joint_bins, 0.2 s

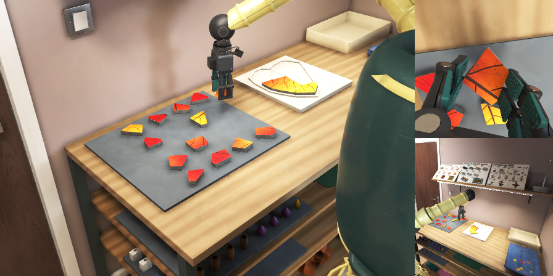R joints 118 31 45 96 -66 -60 -14, 794 -169 83, 1 1 -100, -89 46 0, 55. Torso joints 595. Base. Camera -217 861 855, 60 -57 -56, -70 -71 -3

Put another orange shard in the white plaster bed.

130 146 125 131 122 123 93 107 129 128 128 128
